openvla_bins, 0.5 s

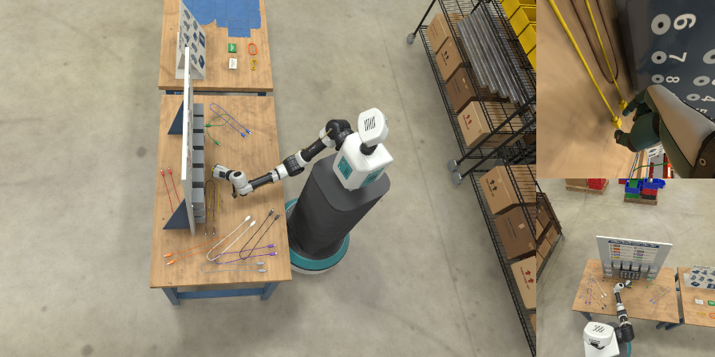R -274 -44 2179, -9 -29 95, -99 -6 -11, 16, tips 15 25 124, 15 69 125, 6 43 74, -10 40 66, -22 39 59. Base. Camera 1968, 12 -45 -88

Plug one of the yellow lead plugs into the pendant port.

127 131 136 128 128 128 44 128 128 128 128 128 128 128 128 128 128 128 128 128 128 128 128 128 128
